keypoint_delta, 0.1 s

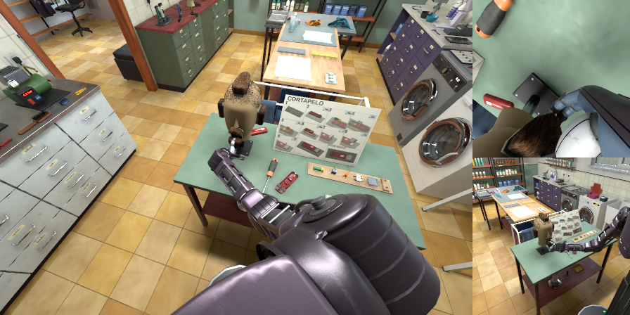R -11 618 544, 26 0 97, -4 100 1, 46, tips 13 10 104, 21 71 105, 5 67 105, -9 36 47, -18 35 43. Base. Head -35 53. Camera 1650, 0 80 60, 100 0 0

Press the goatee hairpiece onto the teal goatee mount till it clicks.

R501500504500514500502484500t501528494i498481497m501489498r500499500l500500500 B500500500
